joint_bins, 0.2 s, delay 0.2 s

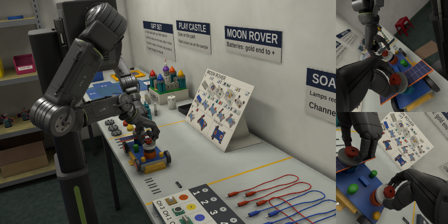R joints -47 15 -34 129 -37 -51 36, 190 -72 920, 0 -1 -100, 99 14 0, 35, tips 12 15 104, 20 63 105, 5 63 105, -8 34 55, -18 33 50. L joints 37 51 -105 127 22 -36 7, 192 65 920, 1 0 -100, -4 100 0, 23, tips 11 -22 104, 19 -58 105, 5 -56 104, -9 -36 47, -18 -35 43. Torso joints 923. Base. Camera -120 -1171 1451, 32 88 -35, 92 -38 -9

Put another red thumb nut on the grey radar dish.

128 127 127 127 127 128 128 112 128 128 128 128 128 128 128 128 128 128 128 128 128 128 128 134 107 134 111 211 92 8 24 128 128 128 128 128 128 128 128 128 128 128 128 128 128 128 128 128 128 128
